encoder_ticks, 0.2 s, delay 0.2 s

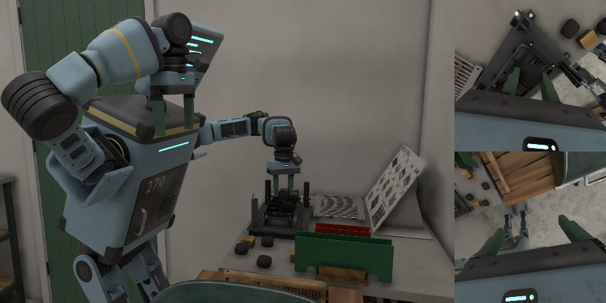R joints 158 54 -88 110 -48 115 -114, 325 -267 442, 0 0 -100, 0 -100 0, 110. L joints 120 60 -98 119 94 -87 5, 425 276 147, 0 0 -100, -81 -59 0, 41. Torso joints 453. Base. Camera 772 -968 532, -41 90 -18, 91 41 -2
3842,2666,1043,3304,1507,3357,756,110,3409,2727,934,3401,3115,1054,2106,41,453,0,0,2048

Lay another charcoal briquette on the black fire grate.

3843,2666,1043,3304,1507,3357,756,110,3399,2826,949,3376,3105,1033,1777,38,453,0,0,2048
